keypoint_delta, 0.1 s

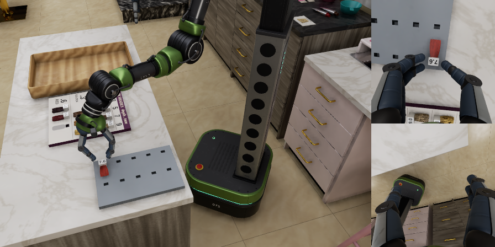R -277 747 1748, -2 100 0, -10 0 99, 126, tips 0 -75 146, 12 74 147, -12 74 147. L -282 780 723, 14 95 -27, -95 5 -30, 32, tips 0 25 146, 12 -24 147, -12 -24 147. Base. Camera 845, 0 67 75, 100 0 0

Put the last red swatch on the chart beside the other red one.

R500500500 L500505501495501498504500500t500500500i500500500m500500500 B500500500
